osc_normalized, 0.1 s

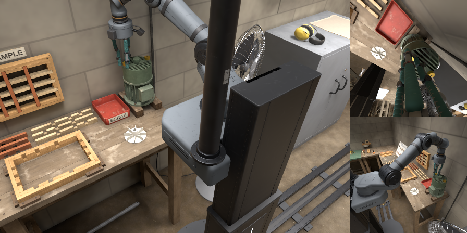R 671 34 259, 1 0 -100, 99 -10 1, 32. Base. Camera -424 538 915, 62 -45 -64, -58 -81 1

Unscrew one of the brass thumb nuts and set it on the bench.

[-0.002, -0.004, 0.000, 0.003, -0.007, -0.346, 0.49, 0.000, 0.000, 0.000]
